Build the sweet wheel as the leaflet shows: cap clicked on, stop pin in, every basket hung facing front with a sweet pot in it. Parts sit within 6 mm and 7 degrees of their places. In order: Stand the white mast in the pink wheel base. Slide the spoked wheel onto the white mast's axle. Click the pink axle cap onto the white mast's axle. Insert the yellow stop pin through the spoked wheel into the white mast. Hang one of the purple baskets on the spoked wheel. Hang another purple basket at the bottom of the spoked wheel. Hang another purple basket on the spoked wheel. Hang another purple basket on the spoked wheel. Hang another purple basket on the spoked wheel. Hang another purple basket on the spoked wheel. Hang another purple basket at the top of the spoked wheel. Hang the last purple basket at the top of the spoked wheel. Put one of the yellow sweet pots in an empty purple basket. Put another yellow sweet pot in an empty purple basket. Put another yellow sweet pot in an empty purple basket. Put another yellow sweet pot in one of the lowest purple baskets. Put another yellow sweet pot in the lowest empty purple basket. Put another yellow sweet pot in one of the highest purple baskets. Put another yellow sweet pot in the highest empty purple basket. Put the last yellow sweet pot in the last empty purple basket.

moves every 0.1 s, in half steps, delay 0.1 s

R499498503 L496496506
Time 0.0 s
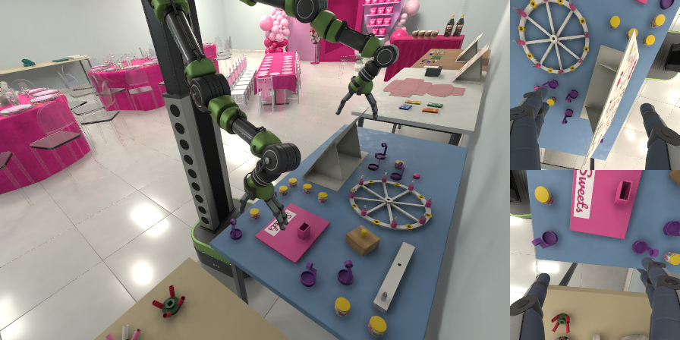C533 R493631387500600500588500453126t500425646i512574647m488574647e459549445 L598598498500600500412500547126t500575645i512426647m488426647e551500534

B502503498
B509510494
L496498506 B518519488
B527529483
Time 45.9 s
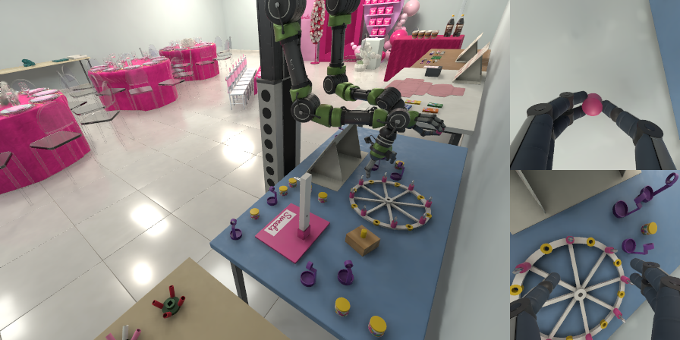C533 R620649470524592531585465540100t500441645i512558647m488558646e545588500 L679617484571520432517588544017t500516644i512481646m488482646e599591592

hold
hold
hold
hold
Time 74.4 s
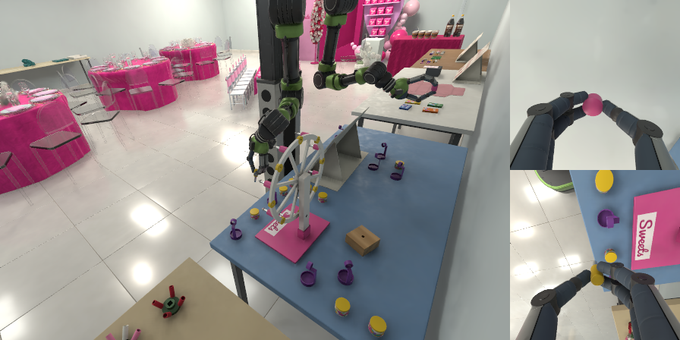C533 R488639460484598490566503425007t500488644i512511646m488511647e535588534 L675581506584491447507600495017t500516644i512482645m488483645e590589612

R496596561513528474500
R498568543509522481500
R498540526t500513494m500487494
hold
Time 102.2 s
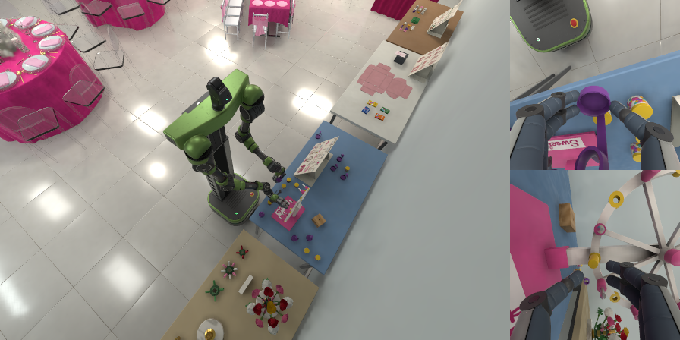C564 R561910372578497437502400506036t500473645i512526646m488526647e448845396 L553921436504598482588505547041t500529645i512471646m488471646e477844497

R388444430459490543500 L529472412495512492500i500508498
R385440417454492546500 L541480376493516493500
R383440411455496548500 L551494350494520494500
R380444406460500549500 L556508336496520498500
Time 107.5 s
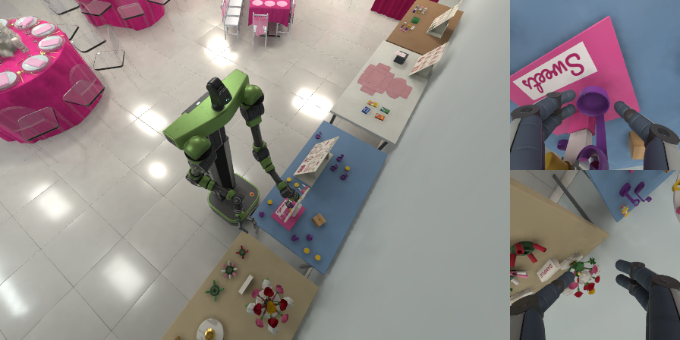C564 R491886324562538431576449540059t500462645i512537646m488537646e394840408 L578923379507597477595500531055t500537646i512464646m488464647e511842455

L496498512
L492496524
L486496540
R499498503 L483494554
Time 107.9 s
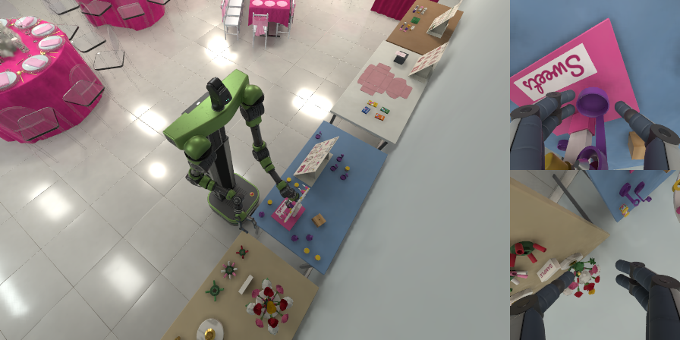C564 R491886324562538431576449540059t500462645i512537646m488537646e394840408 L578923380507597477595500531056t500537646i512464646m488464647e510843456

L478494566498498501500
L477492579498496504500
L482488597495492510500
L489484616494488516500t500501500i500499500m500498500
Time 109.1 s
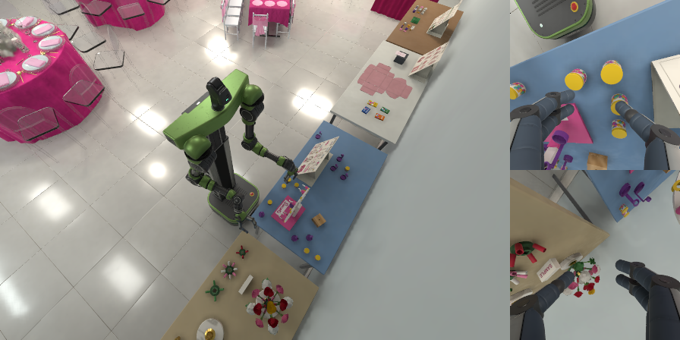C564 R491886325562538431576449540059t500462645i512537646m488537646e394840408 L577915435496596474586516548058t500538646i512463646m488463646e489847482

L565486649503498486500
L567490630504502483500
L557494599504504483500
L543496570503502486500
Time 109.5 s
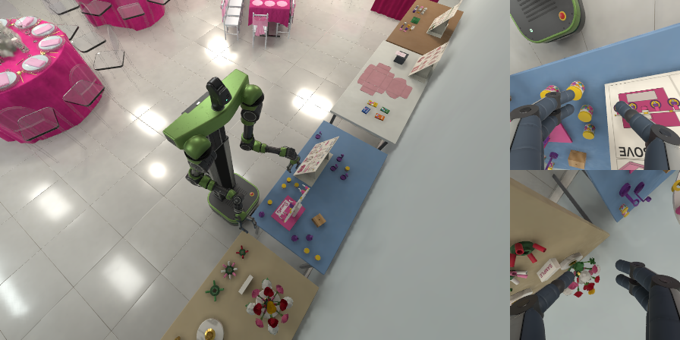C564 R491886325562538431576449540059t500462645i512537646m488537646e394840408 L586912458501596473586513550058t500538646i512463646m488463646e486847481

L524498541503502491500
hold
hold
hold
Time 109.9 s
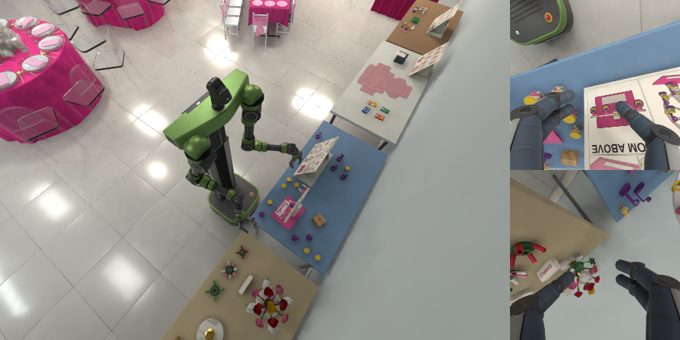C564 R491886325562538431576449540059t500462645i512537646m488537646e394840408 L591912467507597475587507549058t500538646i512463646m488463646e487847480

hold
hold
B500502500
B500509500
B500519500
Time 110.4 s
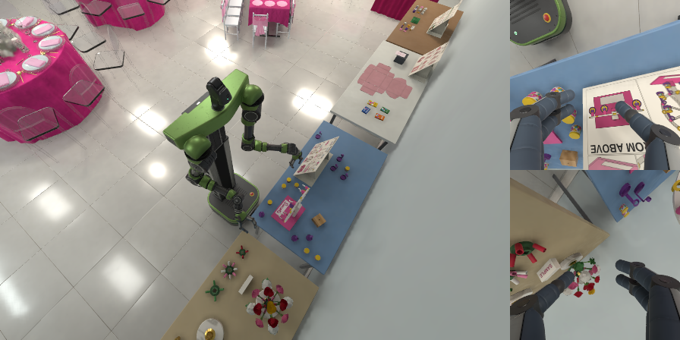C564 R491886325562538431576449540059t500462645i512537646m488537646e395840408 L591912467507597475587506549058t500538646i512463646m488463646e487847480

B500529500
B500539500
B500547500
B501554500
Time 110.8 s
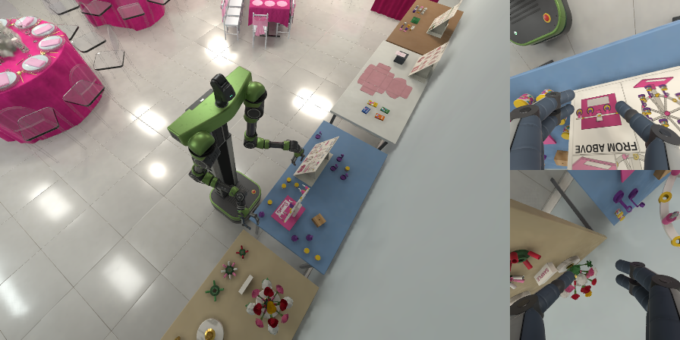C564 R498887333562538431576449540059t500462645i512537646m488537646e401840416 L598912476507597475587506549058t500538646i512463646m488463646e494847489

B501560500
B500564500
B500567500
B500568500
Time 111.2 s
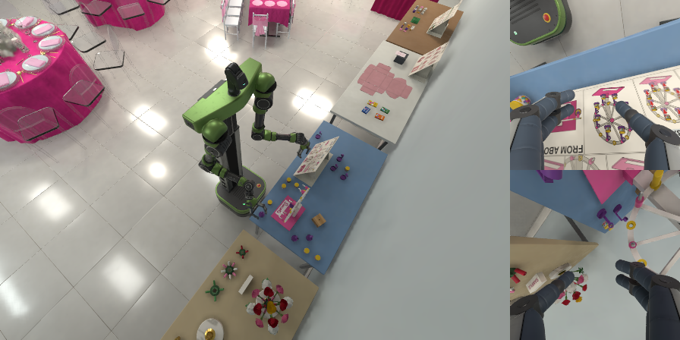C564 R513886352562538431576449540059t500462645i512537646m488537646e416840436 L613912495507597475587506549058t500538646i512463646m488463646e508847508

L499498503 B501568500
B500566500
B500563500
B500558500
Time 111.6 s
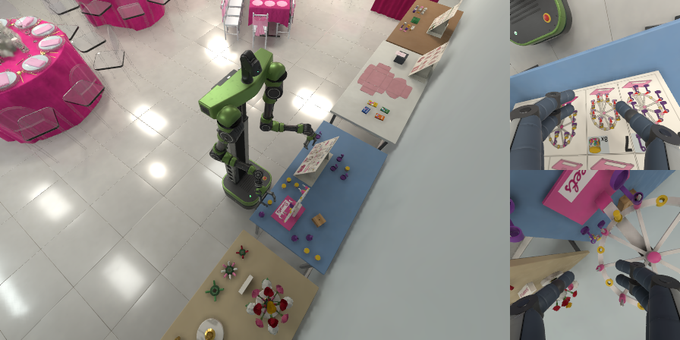C564 R531886375562538431576449540059t500462645i512537646m488537646e434840458 L631912518507597475587506549058t500538646i512463646m488463646e526847530

B501551500
B500543500
B500535500
B500525500
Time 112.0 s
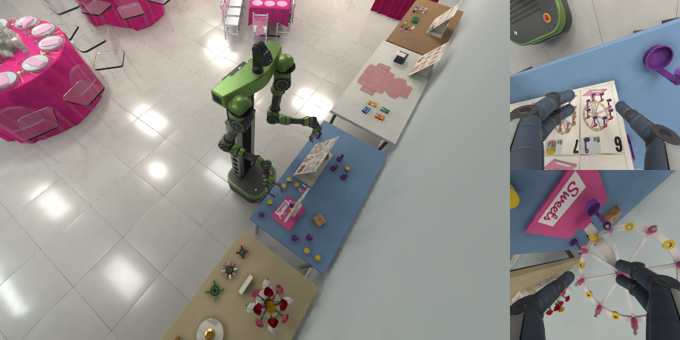C564 R544886393561538431576449540059t500462645i512537646m488537646e447840475 L644912535507597475587507549058t500538646i512463646m488463646e539847548

B500515500
L496498498
hold
hold
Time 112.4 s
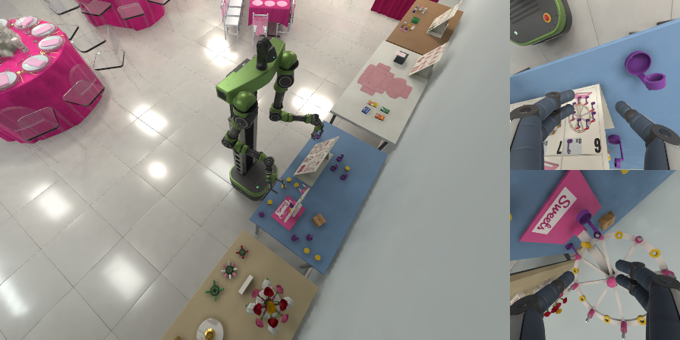C564 R549886399561538431576449540059t500462645i512537646m488537646e451840481 L649912541507597475587507549058t500538646i512463646m488463646e544847554

hold
hold
R492502495502500506500 L504494509501502497500
R480508484504502514500 L506486517501502494500
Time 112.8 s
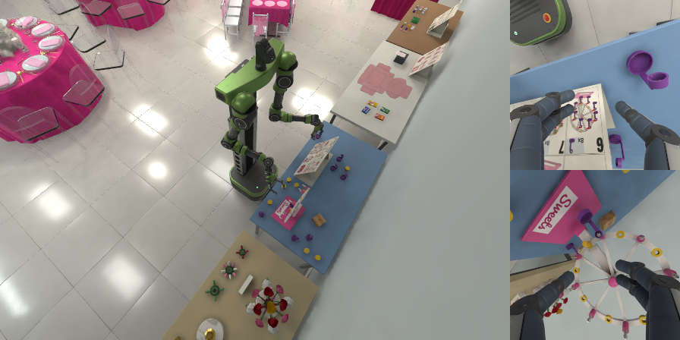C564 R548886398562538431576449540059t500462645i512537646m488537646e451840481 L648912541507597475587506549058t500538646i512463646m488463646e543847553

R457520463510502530500 L514472534503504491500
R438530445515502545500 L522462552503504486500
R418540429522500560500 L529462574505502485500
R407544422528498565500 L532470591504496488500
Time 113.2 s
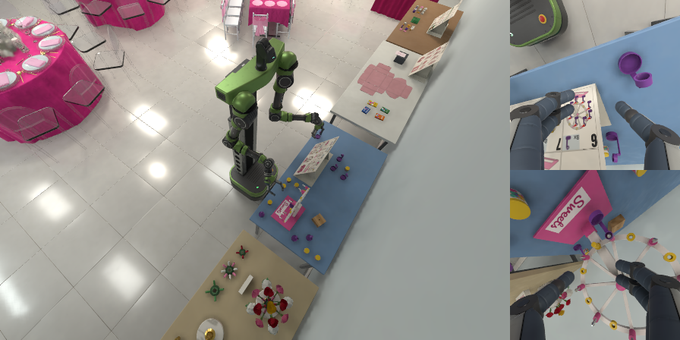C564 R543889394556548432582457538059t500462645i512537646m488537646e455841483 L650909545510597476588502548058t500538646i512463646m488463646e543847553

R400546419534496568500 L530486598501490494500
R397546421539492568500 L526500595498486501500
R398544423544488564500 L518508579497486502500
R400542426548484560500 L509510558498488504500
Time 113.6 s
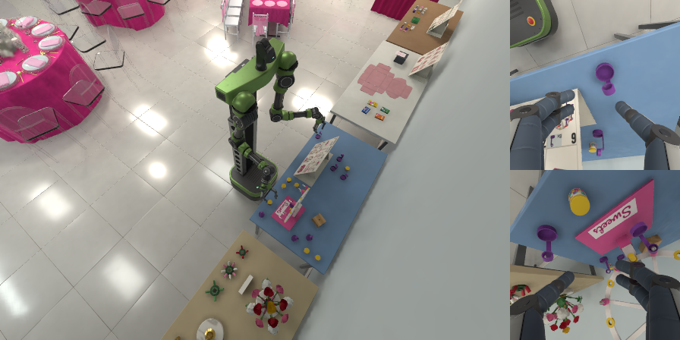C564 R529897382536574443592482535059t500462645i512537646m488537646e467844483 L655906559515596477586498551058t500538646i512463646m488463646e546847552

R410540434551480553500 L504506536
R427538445551476543500
R451536460541480531500
R472532475528486518500
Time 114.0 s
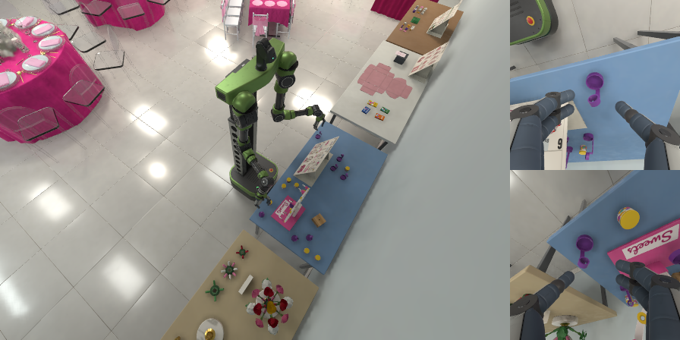C564 R515904372517593467591499542059t500462645i512537646m488537646e479847473 L657907566515596477584500555058t500538646i512463646m488463646e549847552

R487522487
R495512496507496503500
R497504499
hold
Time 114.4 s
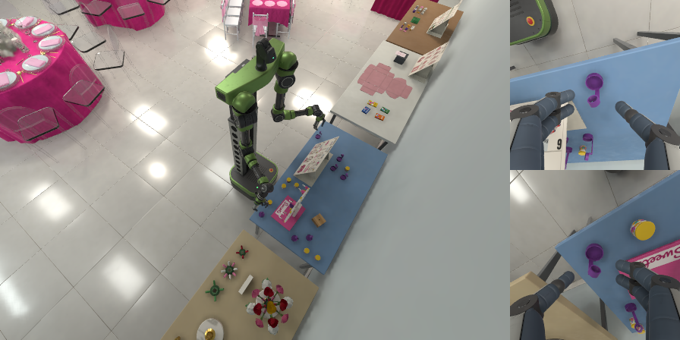C564 R511908369511597480588500547059t500462645i512537646m488537646e483847466 L656907566515596477583500555058t500538646i512463646m488463646e549847552

hold
hold
hold
hold
R497500499
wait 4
R499508498
R500522496500498500500
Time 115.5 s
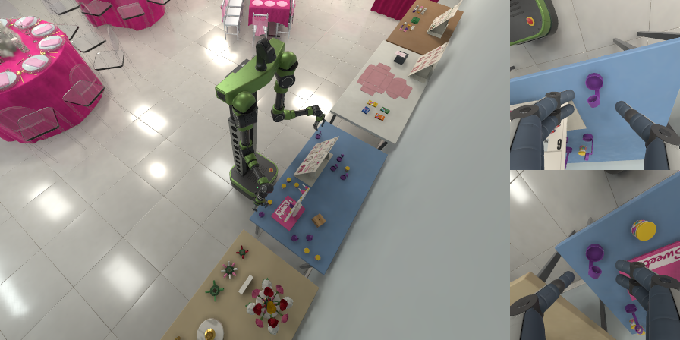C564 R511908369511597480588500548059t500462645i512537646m488537646e483847466 L656907566515596477583500555058t500538646i512463646m488463646e549847552

R502546492500496500500
R503570486
R506586484498496501500
R508592483
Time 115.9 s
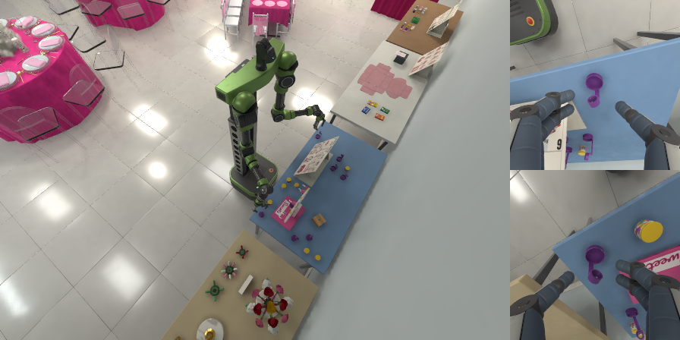C564 R512914368511597481587500549059t500462645i512537646m488537646e484847464 L656907566515596477583500555058t500538646i512463646m488463646e549847552

R509580485
R507566488500500500500
R503548491
R503540493
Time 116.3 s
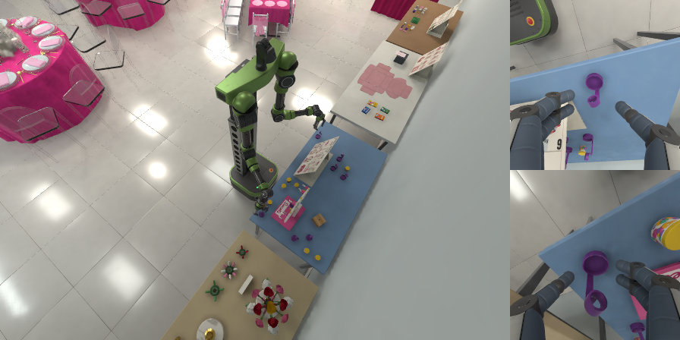C564 R513927365511597480587500550059t500462645i512537646m488537646e486847459 L656907566515596477583500555058t500538646i512463646m488463646e549847552

R501532494
R502526496
R501518497
hold
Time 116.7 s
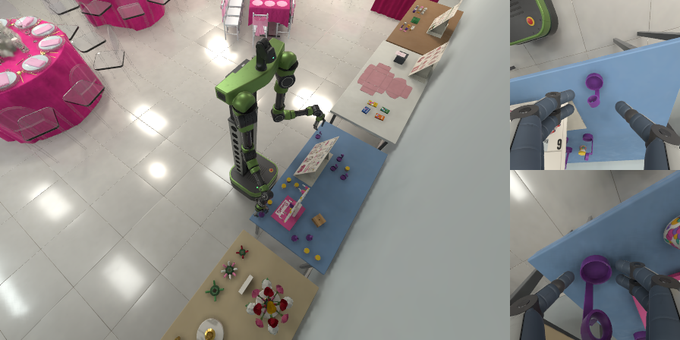C564 R513933364511597480587500550059t500462645i512537646m488537646e488847456 L656907566515596477583500555058t500538646i512463646m488463646e549847552

hold
Rt500504500i500496500m500496500
Rt500507500i500494500m500494500
Ri500495500m500495500
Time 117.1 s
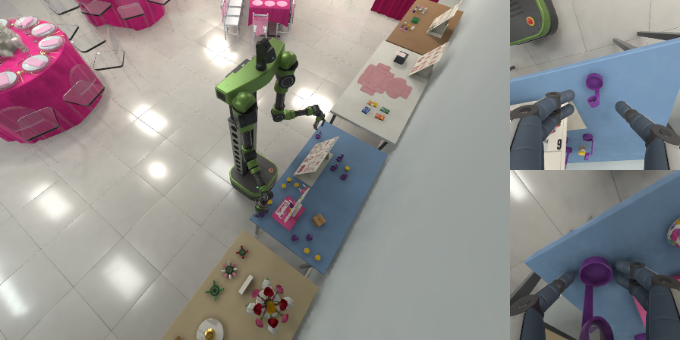C564 R514934364511597480587500550056t500463645i512537646m488536646e488846455 L656907566515596477583500555058t500538646i512463646m488463646e549847552

Rt500514497i500488498m500489498
Rt500522493i500481496m500482496
Rt500522493i500481496m500482496
Rt500517495i500485497m500484496
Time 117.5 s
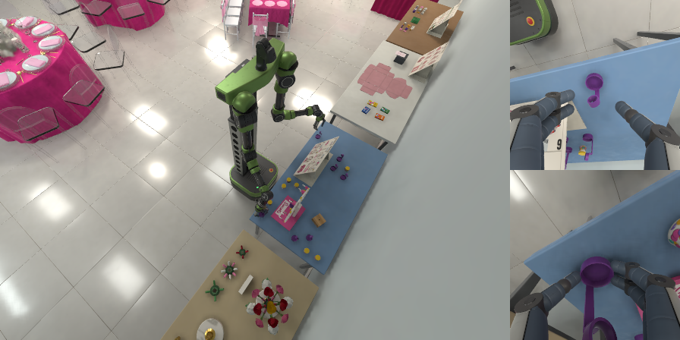C564 R514934364511597480587500550040t500473643i512530645m488529646e488846455 L656907566515596477583500555058t500538646i512463646m488463646e549847552

Rt500516496m500485497
Rt500515496
Ri500486497m500486497
Rt500515496i500487498
Rt500514497i500488498m500487497
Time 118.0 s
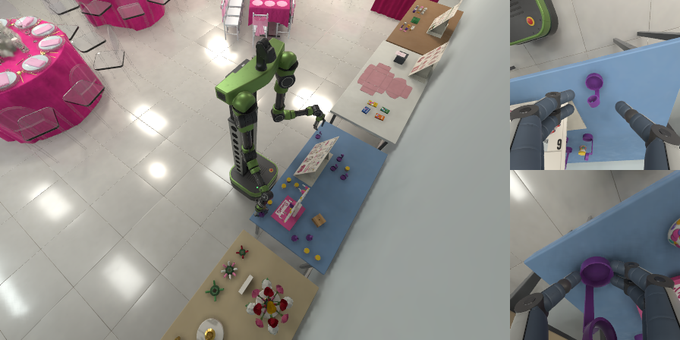C564 R514934364511597480587500550040t500472644i512529646m488529646e488846455 L656907566515596477583500555058t500538646i512463646m488463646e549847552

hold
R498498501t500513497
R498488501i500489498m500488498
R501478502500498500500t500512497m500489498
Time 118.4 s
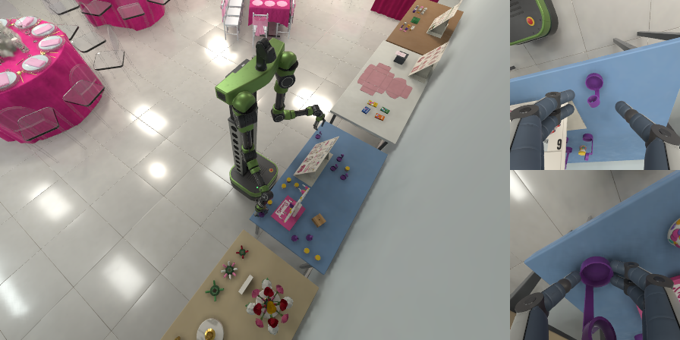C564 R514934364511597480587500550040t500472644i512529646m488529646e488846455 L656907566515596477583500555058t500538646i512463646m488463646e549847552

R512466500502490499500i500490498
R528460499502478499500t500511497
R551454498503462498500m500490497
R572450497505448497500t500511498i500491498m500490498
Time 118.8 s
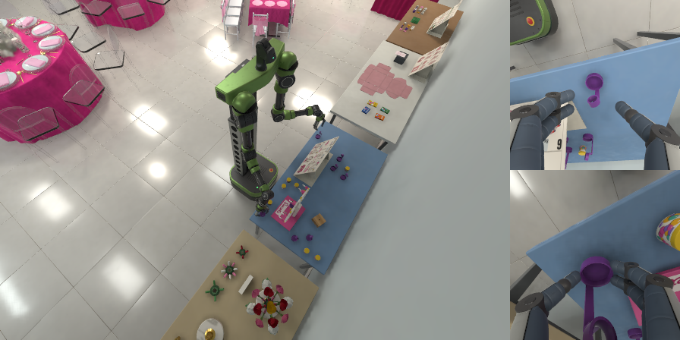C564 R516929363512598482584500555040t500472644i512529646m488529646e488847456 L656907566515596477583500555058t500538646i512463646m488463646e549847552

R586448497507438496500
R592448498508432497500
R589450502509432499500t500511497
R583454503507436500500t500510497m500491498
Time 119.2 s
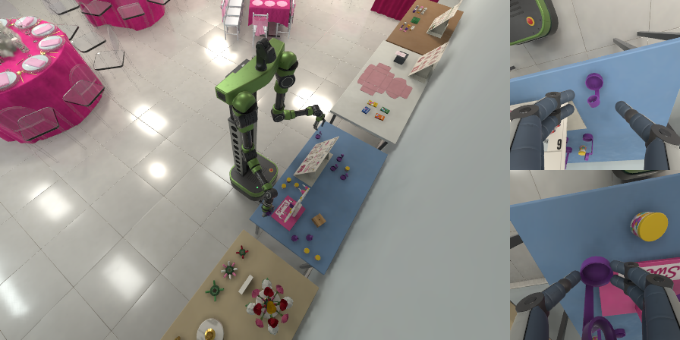C564 R529922363518598490562496578040t500472645i512529646m488529646e489847456 L656907566515596477583500555058t500538646i512463646m488463646e549847552

R565462505507448500500t500510498
R548472505504462500500t500509498i500492499
R527484504504478500500
hold
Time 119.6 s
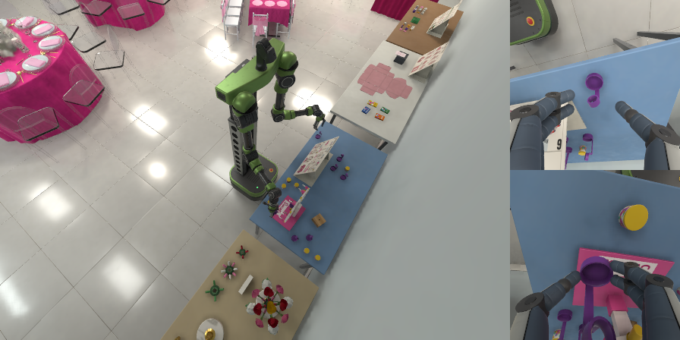C564 R539916364519598499539493592040t500472645i512529646m488529646e491846454 L656907566515596477583500555058t500538646i512463646m488463646e549847552

Ri500492498
Rm500492498
R498498501
R498498501499500498500
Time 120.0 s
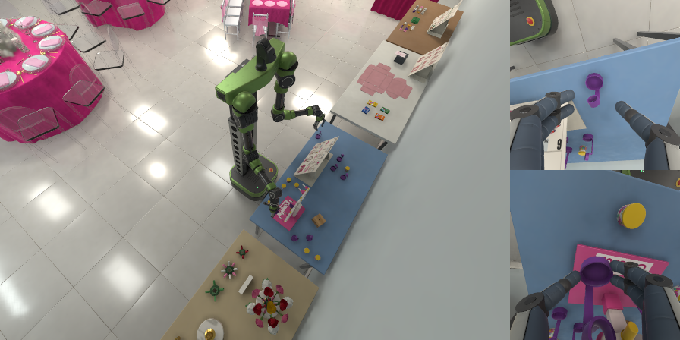C564 R540916364519598501536492593040t500472645i512529646m488529646e491846453 L656907566515596477583500555058t500538646i512463646m488463646e549847552

hold
hold
L501510497
L501524494
L505548490
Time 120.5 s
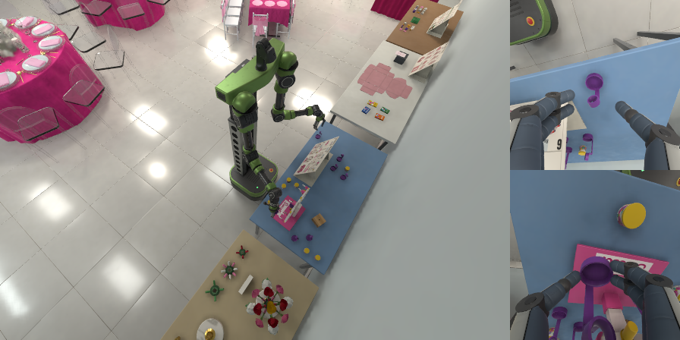C564 R540916364520598500536493593040t500472645i512529646m488529646e491846453 L656907566515596477583500555058t500538646i512463646m488463646e549847552

L509572485
L513590480
L514596477
L510586479
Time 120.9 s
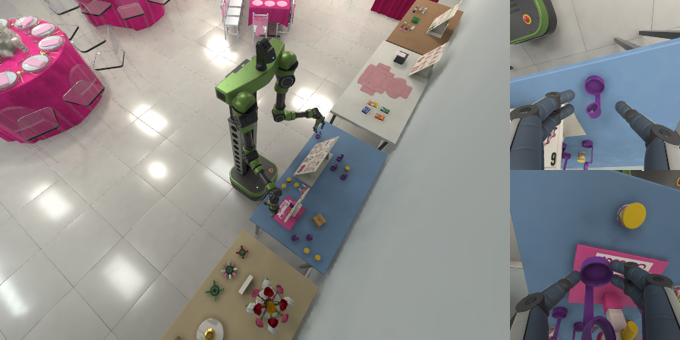C564 R540916364520598500536493593040t500472645i512529646m488529646e491846453 L658917564515596477583501555058t500538646i512463646m488463646e551847553

L508568483
L507552488
L503540491
L505532492
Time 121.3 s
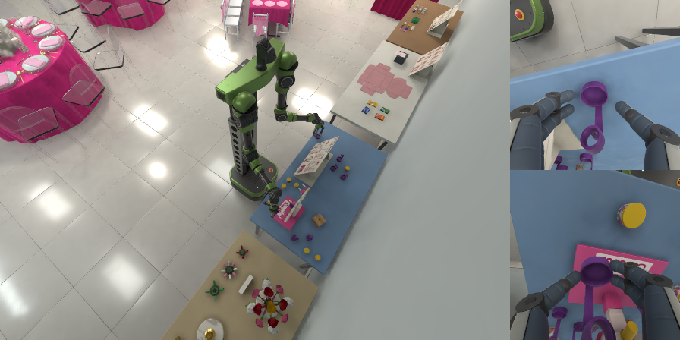C564 R540916364520598500536493593040t500472645i512529646m488529646e491846453 L660929561515596477583501555058t500538646i512463646m488463646e556847553

L503526493
L502518496
hold
hold
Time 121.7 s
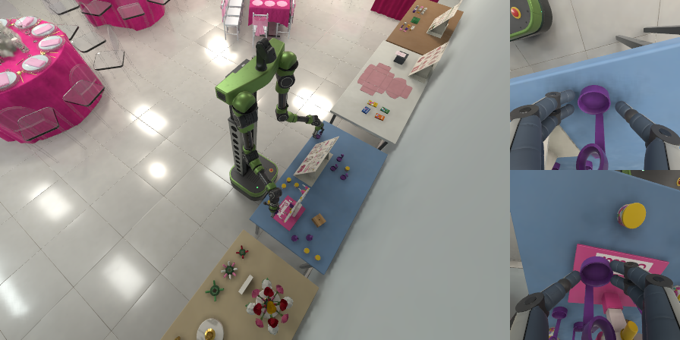C564 R540916364520598500536493593040t500472645i512529646m488529646e491846453 L660933560515596477583500555058t500538646i512463646m488463646e558847554

Lt500496500i500504500m500504500
Lt500495500i500510500m500510500
Lt500495500i500505500m500505500
Lt500495500i500505500m500505500
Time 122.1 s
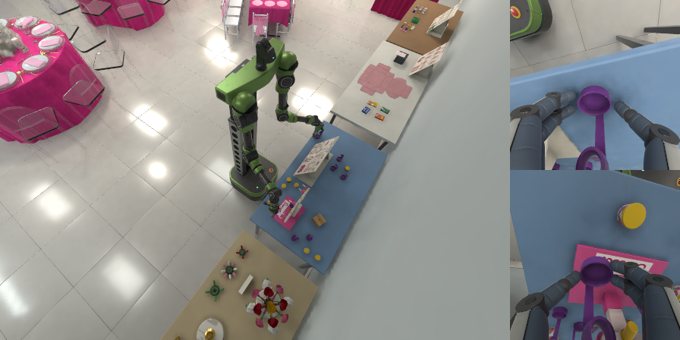C564 R540916364520598500536493593040t500472645i512529646m488529646e491846453 L660934559515596477583501555053t500535646i512465646m488466647e558847554

Lt500495500i500504500m500504500
Lt500495500
Lt500499500i500500501m500501500
Lt500493498i500504500m500506499
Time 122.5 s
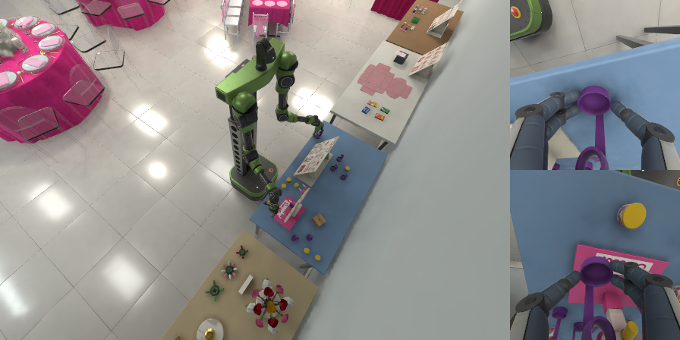C564 R540916364520598500536493593040t500472645i512529646m488529646e491846453 L660934559515596477583501555043t500530646i512470646m488471647e558847554

Lt500487496i500509498m500511497
Lt500485496i500510498m500512497
Lt500487497i500510498m500513497
Lt500488497m500512497
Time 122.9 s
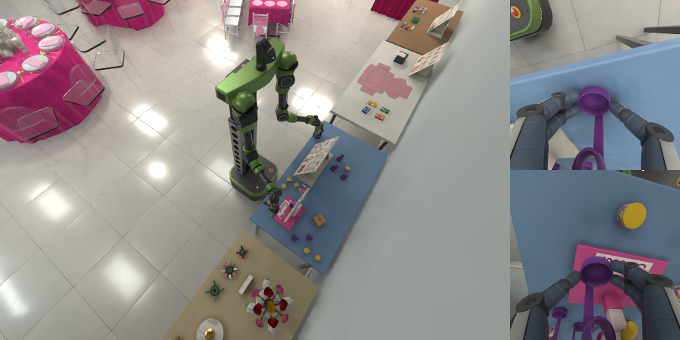C564 R540916364520598500536493593040t500472645i512529646m488529646e491846453 L660934559515596477583501555040t500528645i512471646m488471647e558847554

Lt500490498i500509499m500511498
Li500508499
Lt500491498m500510498
R500500500500498500500 L498498501i500507499
R506502498497494499500 L498488501t500491498i500506499m500509498
R512508497494490499500 L497476499t500492498
R527520497494480499500 L487464491501492497500
R538530499494470499500 L471458478501480497500
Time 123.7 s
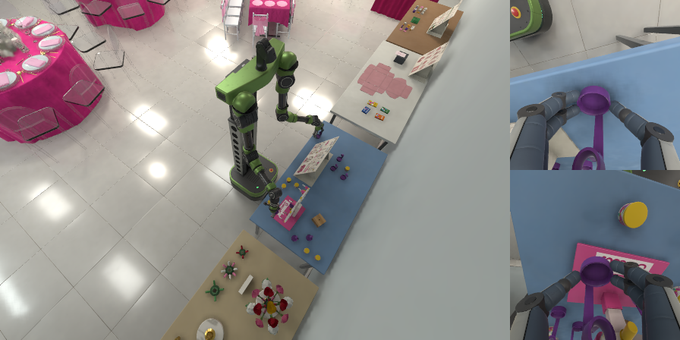C564 R541916364520598500534494594040t500472645i512529646m488529646e491846453 L660933559515596477583500555040t500528645i512471646m488471647e558847554

R543528496498466501500 L446456456499468498500
R540520496499470503500 L421454437497460502500
R534510490501480502500 L396454420495458503500
R527504487 L378456407496458505500
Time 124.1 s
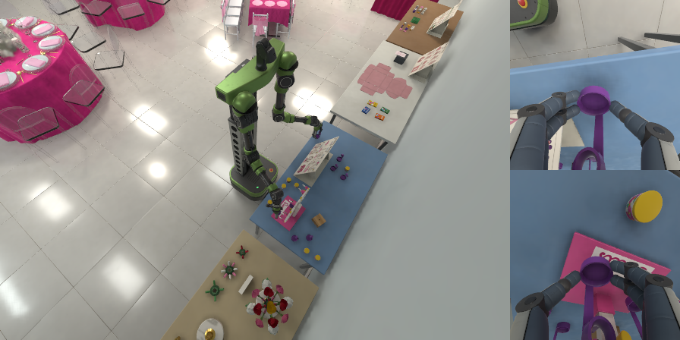C564 R547920363519598501519495598040t500472645i512529646m488529646e493845450 L654926554518596479576500565040t500529645i512471646m488471647e548847553

R517500489 L368458399498460504500
R510498493 L363460395499464503500
L362462396498470501500
L359464396498476501500
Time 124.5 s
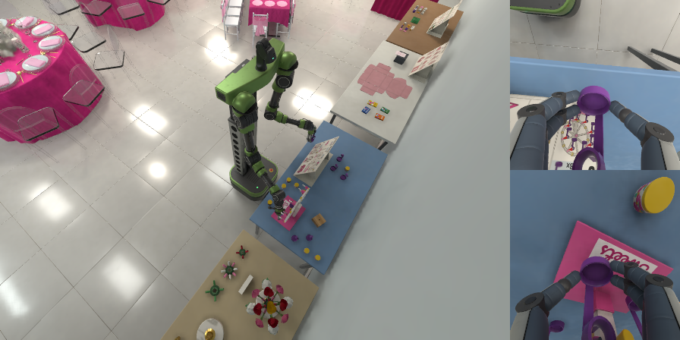C564 R550921361519598502515495599040t500472645i512529646m488529646e496845447 L635920539520596482560502580040t500529645i512471646m488471647e533845558

L358464399498482501500
L356464398498488501500
L355464401499492503500
L354466403
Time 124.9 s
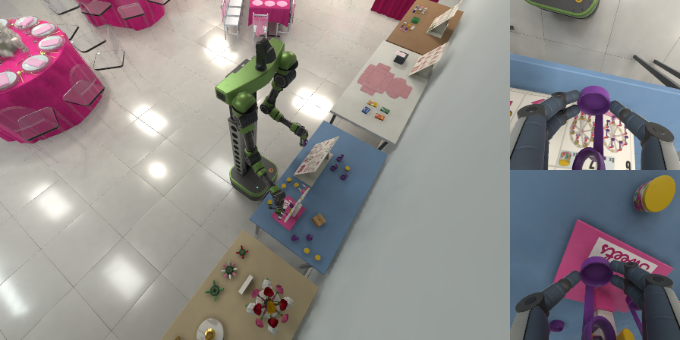C564 R551921361519598502515495599040t500472645i512529646m488529646e496845447 L614914523523596484550502587040t500529645i512471646m488471647e529842572

L362468411
L374470422499504506500
L399476439
L427484457
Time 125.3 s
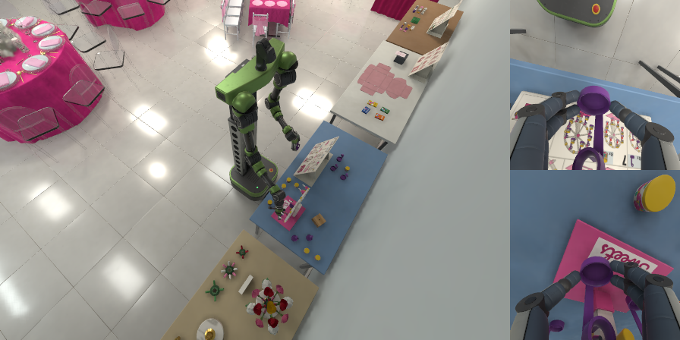C564 R551921361519598502515495599040t500472645i512529646m488529646e496845447 L594909509524596485548502588040t500529645i512471646m488471647e539842581

L455492474
L475496487499502503500
hold
hold
